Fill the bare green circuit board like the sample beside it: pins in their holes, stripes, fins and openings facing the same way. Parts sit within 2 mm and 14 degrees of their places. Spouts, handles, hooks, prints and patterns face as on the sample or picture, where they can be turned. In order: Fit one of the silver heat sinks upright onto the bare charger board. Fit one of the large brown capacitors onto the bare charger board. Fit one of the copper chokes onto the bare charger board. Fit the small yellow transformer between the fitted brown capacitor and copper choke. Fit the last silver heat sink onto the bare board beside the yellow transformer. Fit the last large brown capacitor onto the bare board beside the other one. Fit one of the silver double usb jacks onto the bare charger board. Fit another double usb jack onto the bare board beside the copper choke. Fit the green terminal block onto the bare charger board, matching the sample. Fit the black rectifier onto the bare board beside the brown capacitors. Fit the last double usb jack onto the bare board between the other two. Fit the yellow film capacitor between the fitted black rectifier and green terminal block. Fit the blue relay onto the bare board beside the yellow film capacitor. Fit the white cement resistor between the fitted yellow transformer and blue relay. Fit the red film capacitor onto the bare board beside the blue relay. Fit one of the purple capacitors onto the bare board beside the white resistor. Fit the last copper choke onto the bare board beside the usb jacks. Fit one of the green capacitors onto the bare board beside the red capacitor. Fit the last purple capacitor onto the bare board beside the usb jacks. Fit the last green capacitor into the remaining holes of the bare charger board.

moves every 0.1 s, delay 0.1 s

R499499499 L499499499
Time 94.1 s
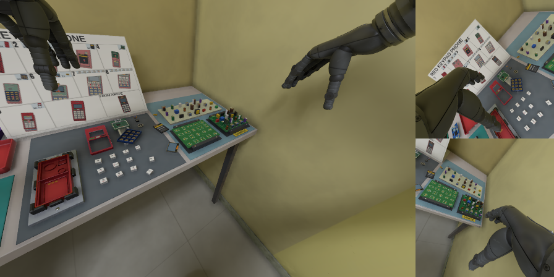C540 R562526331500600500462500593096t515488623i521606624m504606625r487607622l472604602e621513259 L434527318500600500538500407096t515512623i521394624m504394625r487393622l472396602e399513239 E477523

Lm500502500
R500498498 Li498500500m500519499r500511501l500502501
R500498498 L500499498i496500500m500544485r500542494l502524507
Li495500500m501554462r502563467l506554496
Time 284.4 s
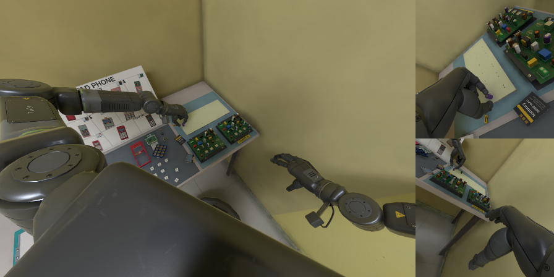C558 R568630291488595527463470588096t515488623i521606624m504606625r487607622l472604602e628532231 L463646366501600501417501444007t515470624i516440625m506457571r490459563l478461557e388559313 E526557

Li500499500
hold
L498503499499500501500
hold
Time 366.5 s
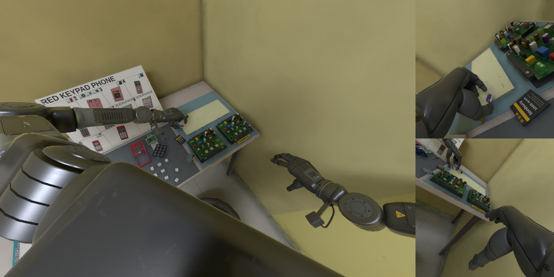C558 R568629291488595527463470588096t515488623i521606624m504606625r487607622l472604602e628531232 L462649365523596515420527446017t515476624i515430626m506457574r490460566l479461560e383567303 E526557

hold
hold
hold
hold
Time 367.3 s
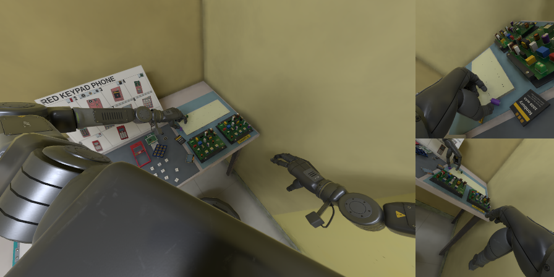C558 R568629291488595527463470588096t515488623i521606624m504606625r487607622l472604602e628531232 L462649365523596515420527446017t515476624i515430626m506457574r490460566l479461560e383567303 E526557

hold
hold
hold
hold
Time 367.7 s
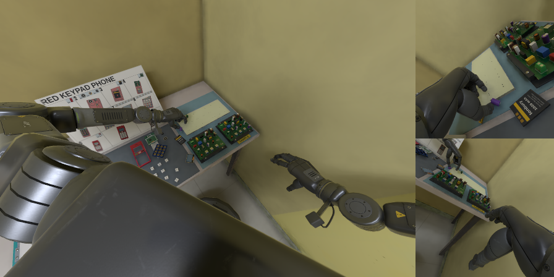C558 R568629291488595527463470588096t515488623i521606624m504606625r487607622l472604602e628531232 L462649365523596515420527446017t515476624i515430626m506457574r490460566l479461560e383567303 E526557

hold
hold
hold
hold
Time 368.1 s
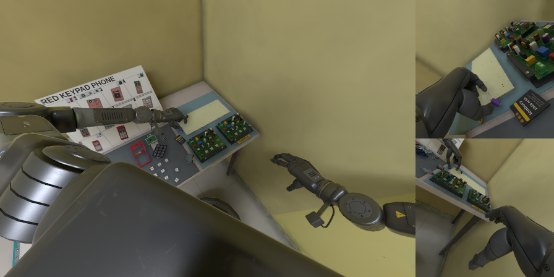C558 R568629291488595527463470588096t515488623i521606624m504606625r487607622l472604602e628531232 L462649365523596515420527446017t515476624i515430626m506457574r490460566l479461560e383567303 E526557

hold
hold
hold
hold
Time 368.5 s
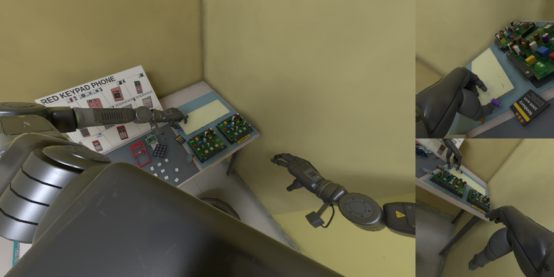C558 R568629291488595527463470588096t515488623i521606624m504606625r487607622l472604602e628531232 L462649365523596515420527446017t515476624i515430626m506457574r490460566l479461560e383567303 E526557

hold
hold
hold
L500496501t500496500i500505500
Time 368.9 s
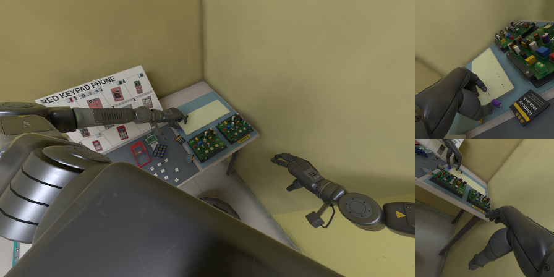C558 R568629291488595527463470588096t515488623i521606624m504606625r487607622l472604602e628531232 L462649365523596515420527446017t515476624i515430626m506457574r490460566l479461560e383567303 E526557

L499492502
L499492501t500496500i500506500
L500494500501501501500t500499500i500502499
L501494499502503502500t501495499i501507498m500499499r500500499l500500499
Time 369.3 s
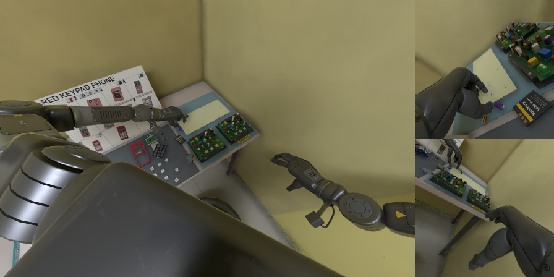C558 R568629291488595527463470588096t515488623i521606624m504606625r487607622l472604602e628531232 L462646365523596515420527446011t515472624i515436626m506457574r490460566l479461560e382565303 E526557

L501494498503506504500t500501500i500501500m500499500r500500501l501500500
L501496497506510506500t500497499i500504499r500500499
L501499495508513508500t501494498i501506498m500500497r500500497l500499498
L501500494509514509500t501490498i501509498l501500497
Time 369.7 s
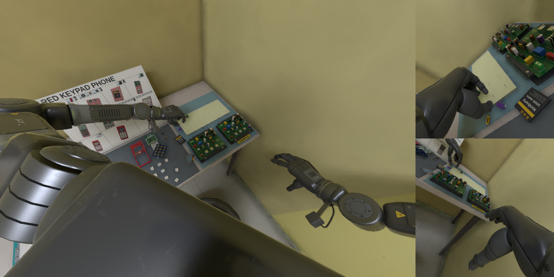C558 R568629291488595527463470588096t515488623i521606624m504606625r487607622l472604602e628531232 L462645365519596519414525455008t515470624i516439625m506456574r490460566l479461559e382564303 E526557

L500499495510515509500m500500497r500500497l501500497
L500499495511516508500t499505502i499492502m500500503r500500503l500500502
L500499494511516507500m500500502r500500502l500500502
L500500494512516506500t499507502m500500502r500500502
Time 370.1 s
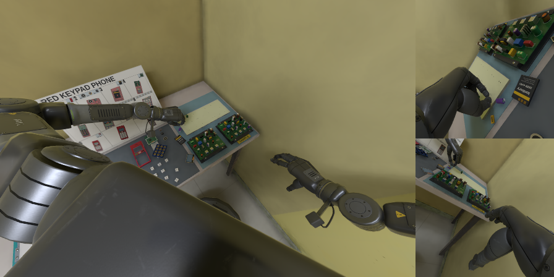C558 R568629291488595527463470588096t515488623i521606624m504606625r487607622l472604602e628531232 L461645363512595530404518480000t516463622i516445623m506456571r490460563l479461557e382564303 E526557

L500500494513515505500m500500501r500500501l500500501
L499500494513515504500
L499500495513516504500m500500501
L499500495513516503500
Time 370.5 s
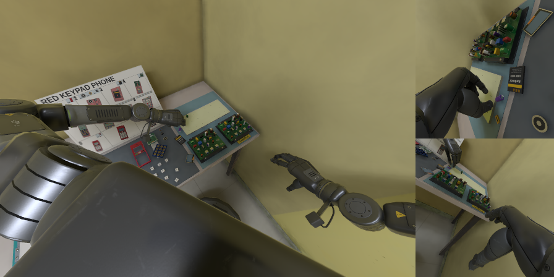C558 R568629291488595527463470588096t515488623i521606624m504606625r487607622l472604602e628531232 L461645361513588545401512506008t515470624i516437625m506456574r490460566l479461559e381563301 E526557

L499500495514516502500
L498501494514516501500
L498502495513515500500
L499503496512514499500
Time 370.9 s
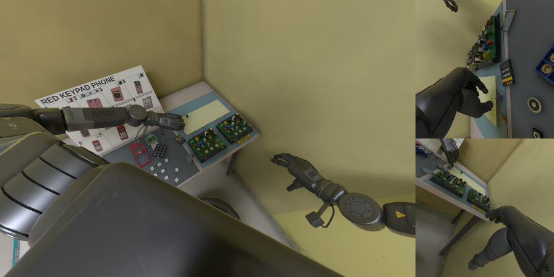C558 R568629291488595527463470588096t515488623i521606624m504606625r487607622l472604602e628531232 L461645359523579557405505531009t515470624i516437625m506456574r490460566l479461559e379565298 E526557

L499504497511512499500e498517487
L499504498507508500500e499517488
L499503499503504500500
hold
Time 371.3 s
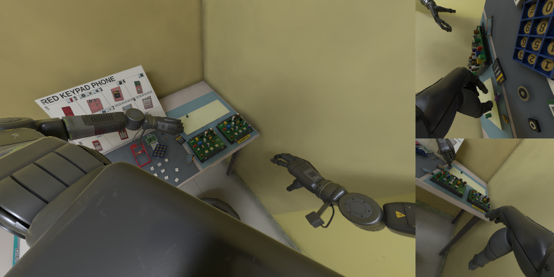C558 R568629291488595527463470588096t515488623i521606624m504606625r487607622l472604602e628532232 L460647358535569564412500548009t515470624i516437625m506456574r490460566l479461559e379572293 E526557

hold
hold
L500504500500497501500
L500508500499494501500
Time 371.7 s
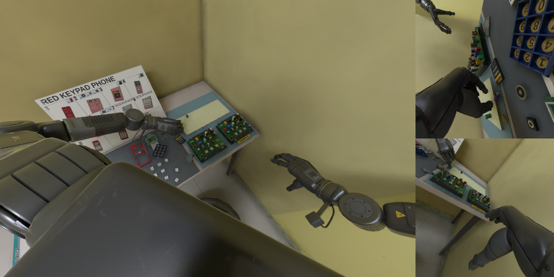C558 R568629291488595527463470588096t515488623i521606624m504606625r487607622l472604602e628531232 L460647358535569564412500548009t515470624i516437625m506456574r490460566l479461559e379572293 E526557

L500509499498494501500e501508496
L500507500498495501500
L500505500499496501500
L501503500
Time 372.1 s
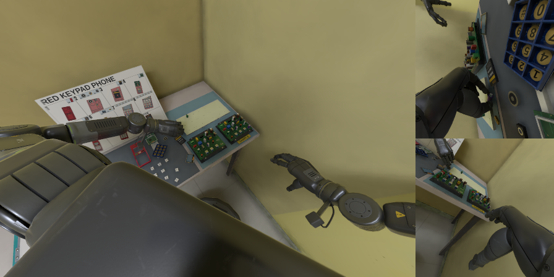C558 R568629291488595527463470588096t515488623i521606624m504606625r487607622l472604602e628532232 L459651358528571565408500540009t515470624i516437625m506456574r490460566l479461559e379575292 E526557

L501501500500499500500
hold
Li499499501
hold
Lt500497500i499500501
Lt500494500i500505500
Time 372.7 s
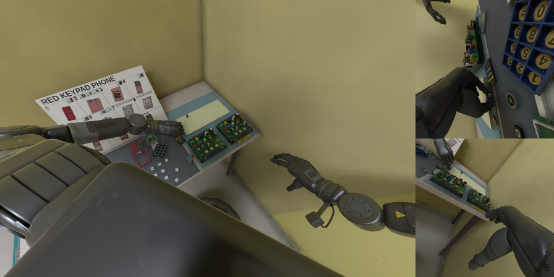C558 R568629291488595527463470588096t515488623i521606624m504606625r487607622l472604602e628532232 L460652358528571565408500539008t515470624i515437625m506456574r490460566l479461559e379575292 E526557

Li501506500
Lt500495500i501506500
Lt500499500i500502500
Lt501495498i501506498m500500499r500500499l500500499
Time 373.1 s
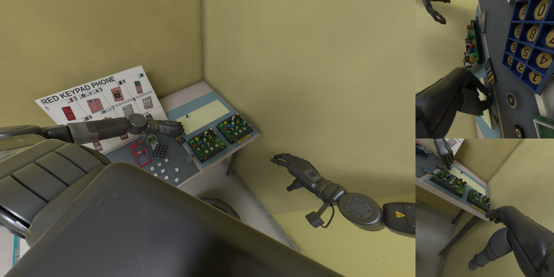C558 R568629291488595527463470588096t515488623i521606624m504606625r487607622l472604602e628532232 L460652358528571565408500539001t515465625i516442626m506456574r490460566l479461559e379575292 E526557

Lt501493497i501507497m500500497r500500497l500500497
Lt501491497i501508497l501500497
L500499500500501500500m500500497r500500497
L500499499500505500500m500500497r500500497l501499498
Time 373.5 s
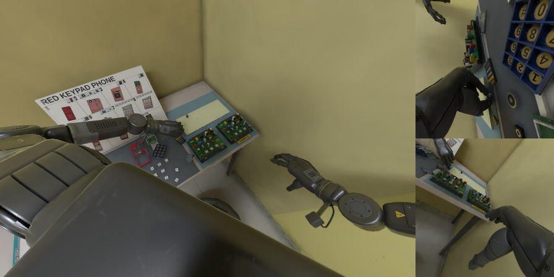C558 R568629291488595527463470588096t515488623i521606624m504606625r487607622l472604602e628532232 L460652358527571565408500539000t515465624i516443625m506456572r490460563l479461557e379575292 E526557

L499500498500510500500m500500497l500500498
L498500499500514500500i501508498m500500497r500499497l500500498
L498499499500516500500m500500497l500499498
L498499499500516500500m500500497
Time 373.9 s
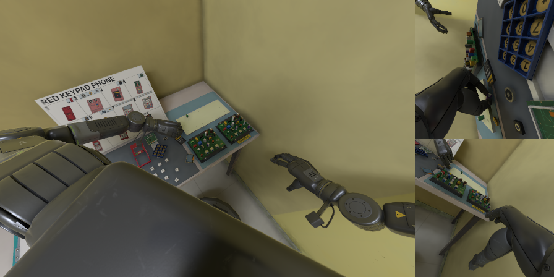C558 R568629291488595527463470588096t515488623i521606624m504606625r487607622l472604602e628532232 L459652358536570561414500551000t514464624i516443626m507456568r490460560l479461554e380578291 E526557

L498499499499513500500
L499500499499508501500t502491498m500500498r499499499l500499499
L500500499500505501500
hold
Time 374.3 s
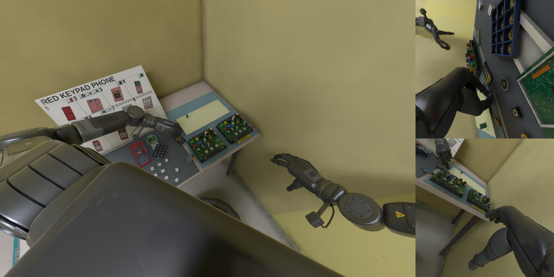C558 R568629291488595527463470588096t515488623i521606624m504606625r487607622l472604602e628532232 L459652357547571553425500566000t515464624i516443626m507456565r490459558l479459553e382580293 E526557

hold
Lt502494498i501506498r500499499
Lt500498499i500502499r500499500
Lt500501500i500499500r500501500
